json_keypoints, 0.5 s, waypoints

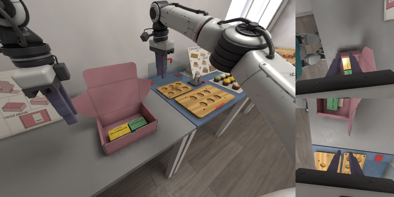R 620 -248 223, 3 -13 -99, 97 22 0, 30. L 435 142 207, 0 0 -100, 97 23 0, 30. Base. Camera 153 -26 439, 77 -24 -60, -29 -96 0
{"right": {"points": [615.4, -232.5, 342.0, 595.1, -254.1, 223.1, 644.0, -242.9, 223.3]}, "left": {"points": [434.9, 141.8, 326.6, 459.1, 148.1, 206.6, 410.5, 136.7, 206.6]}, "base": [0.0, 0.0, 0.000]}

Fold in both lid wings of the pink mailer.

{"right": {"points": [615.8, -232.4, 342.2, 594.9, -254.1, 223.4, 643.8, -242.9, 223.3]}, "left": {"points": [517.3, 190.1, 341.0, 537.8, 211.5, 222.1, 489.2, 200.1, 222.2]}, "base": [-0.1, 0.1, 0.000]}
